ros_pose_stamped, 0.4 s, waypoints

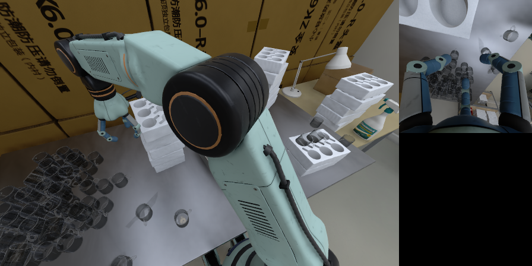R 473 284 1130, -1 -1 -100, -99 17 1, 62, tips 0 -39 146, 34 19 146, -34 20 146. Base. Head -22 47. Camera 47 180 1505, 63 -26 -73, -38 -93 0
pose: {position: {x: 0.4725, y: 0.2845, z: 1.1296}, orientation: {x: 0.644, y: -0.765, z: 0.002, w: 0.007}}
gripper: {position: 0.0619}
thumb: {thumb_x: 0.0000, thumb_y: -0.0388, thumb_z: 0.1463}
index: {index_x: 0.0341, index_y: 0.0192, index_z: 0.1462}
middle: {middle_x: -0.0337, middle_y: 0.0197, middle_z: 0.1463}
base: {forward: 0.0000, left: 0.0000, turn_left: 0.000}
head: {pan: -0.387, tilt: 0.820}

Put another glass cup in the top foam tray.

pose: {position: {x: 0.4948, y: 0.3919, z: 1.0070}, orientation: {x: 0.728, y: -0.685, z: -0.001, w: 0.005}}
gripper: {position: 0.0623}
thumb: {thumb_x: 0.0000, thumb_y: -0.0389, thumb_z: 0.1463}
index: {index_x: 0.0343, index_y: 0.0193, index_z: 0.1462}
middle: {middle_x: -0.0338, middle_y: 0.0198, middle_z: 0.1463}
